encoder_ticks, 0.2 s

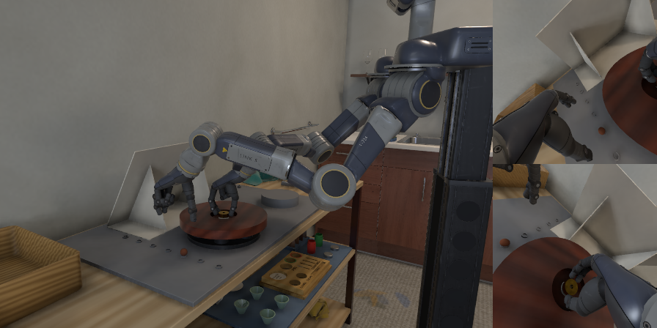R joints -21 53 -47 53 2 -80 70, 569 114 87, 0 1 -100, 98 -19 -1, 32, tips 15 23 124, 24 70 125, 6 70 125, -10 43 56, -22 41 51. L joints 36 51 -38 64 42 -71 -21, 642 299 137, 0 0 -100, -95 32 0, 92, tips 15 7 124, 24 -101 126, 6 -101 125, -10 -40 66, -22 -39 60. Torso joints 650. Base. Camera 269 1132 455, 22 -95 -20, -97 -22 1
1805,2651,1511,2650,2068,1138,2845,32,15,23,124,24,70,125,6,70,125,-10,43,56,-22,41,51,2460,2626,1621,2774,2529,1240,1811,92,15,7,124,24,-101,126,6,-101,125,-10,-40,66,-22,-39,60,650,0,0,2048

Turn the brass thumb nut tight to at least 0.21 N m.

1804,2652,1511,2650,2069,1138,2843,33,15,22,124,24,71,125,6,71,125,-10,42,58,-22,40,52,2460,2626,1621,2774,2529,1240,1811,93,15,7,124,24,-100,126,6,-101,125,-10,-41,66,-21,-39,59,650,0,0,2048
